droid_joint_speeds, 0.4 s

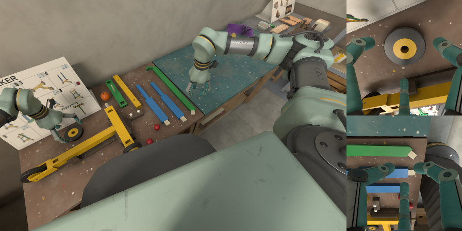R joints 81 56 -88 112 -130 105 39, 451 -288 159, 0 0 -100, -96 27 0, 37, tips 0 -27 146, 23 13 147, -23 13 146. L joints 68 49 -83 79 -130 93 -63, 536 363 56, 0 0 -100, 42 -91 0, 105, tips 0 60 147, 53 -30 147, -53 -30 147. Torso joints 389. Base. Camera 90 -25 648, 48 -19 -86, -37 -93 0

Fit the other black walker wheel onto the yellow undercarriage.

[0.00, 0.00, 0.00, 0.00, 0.00, 0.00, 0.00, 0.74, 0.000, 0.000, 0.000, 0.000, 0.000, 0.000, 0.000, 0.000, 0.000, -0.02, -0.02, 0.00, -0.02, 0.00, -0.02, 0.01, 0.26, 0.000, 0.000, 0.000, 0.000, 0.000, 0.000, 0.000, 0.000, 0.000, 0.000, 0.000, 0.000, 0.000]
